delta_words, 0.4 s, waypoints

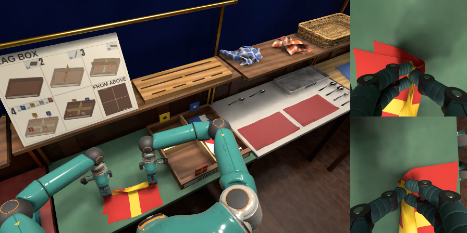R -94 965 517, 4 98 -17, 29 -18 -94, 0, tips 0 -12 145, 12 3 146, -12 1 147. L -289 965 459, 6 99 -16, -30 17 94, 0, tips 0 10 145, 12 -3 146, -12 -2 147. Base. Camera 1795, 1 71 70, 100 -2 0

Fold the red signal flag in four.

R left 4 down 11 away 13 tipaway 3 cw 7t500508497i500496498m500494497 L left 11 down 10 away 38 tipaway 2 cw 8 tipleft 1 open 1t500492497i500505498m500507497 B500500500
